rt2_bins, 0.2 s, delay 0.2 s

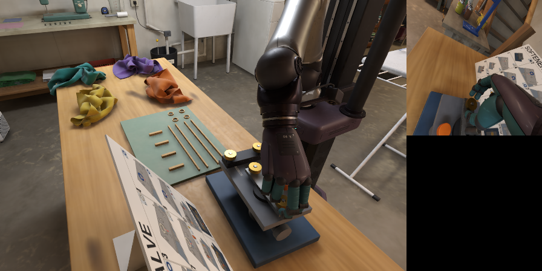R 518 395 127, 2 3 -100, 41 91 3, 32, tips 15 23 124, 24 70 125, 6 70 125, -10 40 66, -21 39 60. Base. Camera 793 585 492, -38 -71 -59, -89 46 1

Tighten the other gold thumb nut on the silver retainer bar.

0 128 128 128 128 128 128 191 128 131 128 128 125 128 128 125 128 128 128 128 128 128 128 128 128 128
